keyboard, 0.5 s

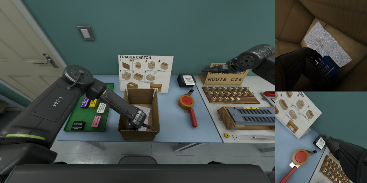R 400 385 370, 0 99 -17, 1 17 99, 24, tips 47 87 62, 22 120 81, 3 129 86, -15 119 85, -33 104 70. L -24 633 192, -23 89 -40, -6 -42 -90, 59, tips 12 -3 104, 18 -74 105, 4 -74 105, -10 -73 102, -24 -72 92. Base. Head 0 52. Camera 1528, 0 79 61, 100 0 0

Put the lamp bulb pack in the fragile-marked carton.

L> r43 z5 index 0 -1 0 middle 0 -2 0 ring 0 -4 0 little 1 -6 -2
